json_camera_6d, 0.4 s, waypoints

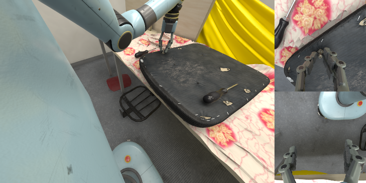R 253 379 159, 0 62 78, -55 -65 52, 104. L 158 -253 547, 0 62 78, 97 20 -16, 17. Camera 1104, 0 -62 -78
{"right": {"position": [0.253, 0.379, 0.159], "rotation": [-0.833, 0.435, -0.342, -0.554, -0.651, 0.519], "gripper": 0.104}, "left": {"position": [0.158, -0.253, 0.547], "rotation": [0.260, -0.756, 0.601, 0.966, 0.202, -0.163], "gripper": 0.017}}

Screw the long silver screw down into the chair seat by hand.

{"right": {"position": [0.253, 0.379, 0.159], "rotation": [-0.833, 0.435, -0.342, -0.554, -0.651, 0.519], "gripper": 0.104}, "left": {"position": [0.158, -0.253, 0.546], "rotation": [-0.652, -0.589, 0.477, 0.758, -0.514, 0.401], "gripper": 0.017}}
